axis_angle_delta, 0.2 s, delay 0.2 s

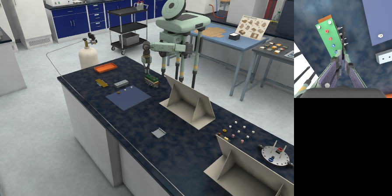R 572 105 123, 0 0 -100, 93 -37 0, 4. Base. Camera 1719 1460 1027, -54 -63 -56, -76 65 0

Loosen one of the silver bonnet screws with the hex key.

position: -0.6 -0.1 0.0; rotation: 0.00 0.00 1.00 53.4; gripper: 0.0
base: 0.0 0.0 0.0
